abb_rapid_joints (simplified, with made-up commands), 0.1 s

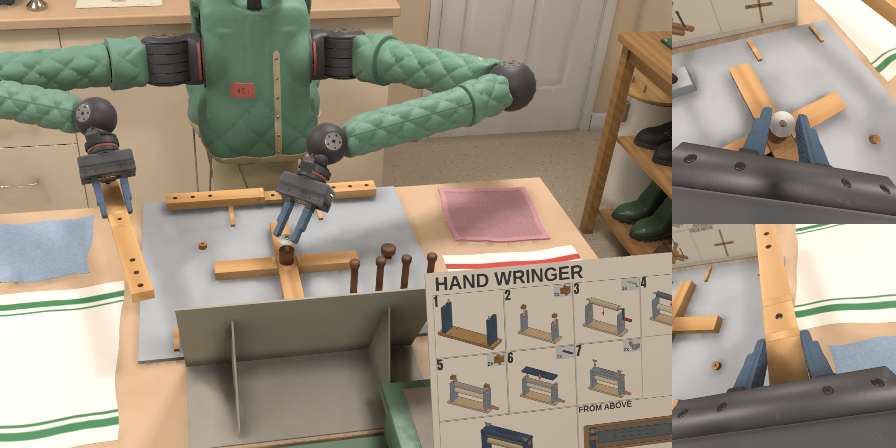R joints 104 74 -94 128 -119 58 51, 734 -338 124, 76 18 -63, 22 -98 -1, 40. L joints 102 40 -97 113 -116 48 49, 820 4 96, 60 -47 -65, -61 -79 0, 30. Torso joints 501. Base. Camera 2182 -135 1060, -81 14 -56, 15 99 3
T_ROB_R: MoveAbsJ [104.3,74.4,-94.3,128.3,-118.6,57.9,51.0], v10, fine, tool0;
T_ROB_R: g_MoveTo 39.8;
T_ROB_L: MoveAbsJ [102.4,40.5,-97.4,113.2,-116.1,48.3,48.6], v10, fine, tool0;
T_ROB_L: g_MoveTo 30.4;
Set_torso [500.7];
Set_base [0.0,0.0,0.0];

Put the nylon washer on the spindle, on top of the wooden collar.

T_ROB_R: MoveAbsJ [104.2,74.5,-94.3,128.4,-118.8,57.8,51.1], v10, fine, tool0;
T_ROB_R: g_MoveTo 29.6;
T_ROB_L: MoveAbsJ [102.3,40.5,-97.4,113.2,-116.2,48.2,48.6], v10, fine, tool0;
T_ROB_L: g_MoveTo 0.0;
